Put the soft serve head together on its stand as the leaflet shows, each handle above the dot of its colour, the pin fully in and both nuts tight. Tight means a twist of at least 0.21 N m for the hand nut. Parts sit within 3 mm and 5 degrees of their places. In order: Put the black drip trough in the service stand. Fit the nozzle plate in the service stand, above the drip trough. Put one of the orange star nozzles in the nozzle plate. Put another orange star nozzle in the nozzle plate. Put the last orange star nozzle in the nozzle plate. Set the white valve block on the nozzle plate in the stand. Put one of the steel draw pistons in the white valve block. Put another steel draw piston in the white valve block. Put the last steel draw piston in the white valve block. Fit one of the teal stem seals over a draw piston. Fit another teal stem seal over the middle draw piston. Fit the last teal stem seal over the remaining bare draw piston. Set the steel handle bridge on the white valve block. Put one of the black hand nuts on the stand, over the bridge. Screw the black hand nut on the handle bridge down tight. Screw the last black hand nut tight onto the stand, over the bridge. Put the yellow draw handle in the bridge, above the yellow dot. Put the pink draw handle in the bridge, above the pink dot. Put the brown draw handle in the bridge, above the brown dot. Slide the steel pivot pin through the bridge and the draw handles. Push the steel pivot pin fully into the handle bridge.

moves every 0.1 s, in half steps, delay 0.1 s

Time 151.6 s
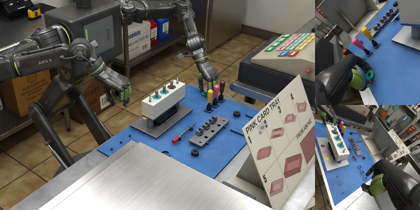C533 R467668520501600500600499495015t515526624i515568625m506544574r490540566l478539560e368635509 L553717618500600500439500580024t515474624i524434626m506435626r490460563l478460557e529654712

L500484500i499505498r500500497l501499498
L497466499r500500497l500500498
L489446493l500500498
L481430485t500490498r500499497l500500498
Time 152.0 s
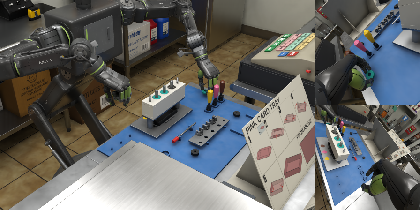C533 R467668520501600500600499495015t515526624i515568625m506544574r490540566l478539560e368635509 L553713617500600500439500579024t515474624i523434625m506435626r490460560l479460555e529653712

L468422472500498500500l500499498e514476479
L458420461500496500500t500489498r500499498l500499498e522478462
L452422454
L447428450501496502500m500505498r500499499l500499499
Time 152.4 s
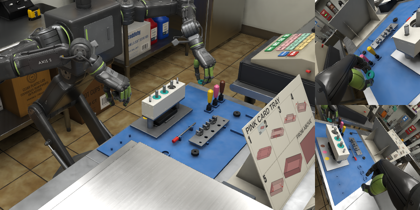C533 R467668520501600500600499495015t515526624i515568625m506544574r490540566l478539560e368635509 L546696610500600499438501578024t515474625i523434625m506435626r490459557l478459552e531649708

L444434446
L441438445500496500500
L440440443r500499499
L438442442500496500500e519466406
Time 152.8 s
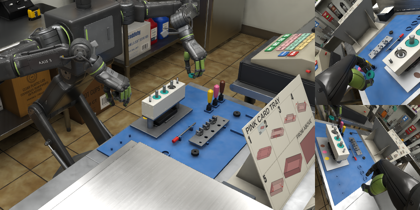C533 R467668520501600500600499495015t515526624i515568625m506544574r490540566l478539560e368635509 L534682598500600499436500577024t515474625i523434625m506435625r490458557l478458551e537645693

L438446442e513462406
L439452444500498500500e504462406
L442466449500498500500
L450476455500498500500
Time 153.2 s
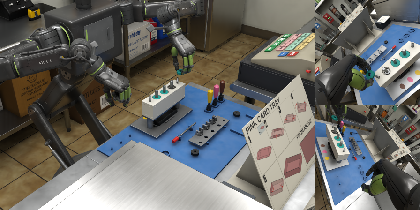C533 R467668519501600500600499495015t515526624i515568625m506544574r490540566l478539560e368635509 L521672585500600500434500575024t515474625i523434625m506435625r490457556l478458551e540638673

L463500468
L475518479
L489524491
L497520499
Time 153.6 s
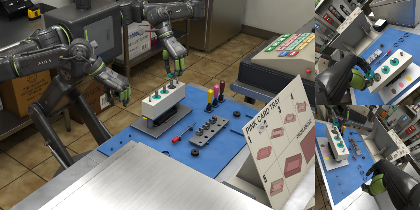C533 R466668519501600500600499495015t515526624i515568625m506544574r490540566l478539560e368635509 L513673578500600500434500575024t515474625i523434625m506435625r490457556l478458551e540636660

L499512503
hold
hold
hold
L499500504
